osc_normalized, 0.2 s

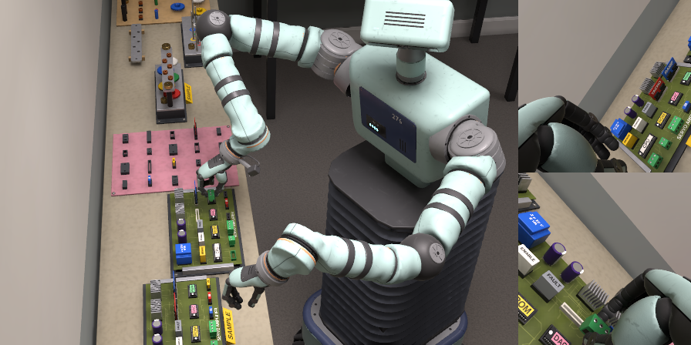R 491 -206 889, 2 -2 -100, 87 -50 3, 3, tips 13 28 103, 13 50 104, 6 37 53. L 681 200 1024, 0 0 -100, -71 70 0, 10, tips 13 -28 105, 18 -51 105, 4 -51 106. Base. Camera 1195 930 2160, -44 -59 -67, -80 60 0

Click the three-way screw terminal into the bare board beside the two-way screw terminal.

[0.079, 0.290, -0.015, 0.000, 0.000, 0.000, 1.00, 0.000, 0.000, 0.000, 0.000, 0.000, 0.000, 0.000, 0.000, 0.000, 0.000, 0.000, 0.000, 0.000, 0.000, 0.000, 0.75, 0.000, 0.000, 0.000, 0.000, 0.000, 0.000, 0.000, 0.000, 0.000, 0.000, 0.000, 0.000]
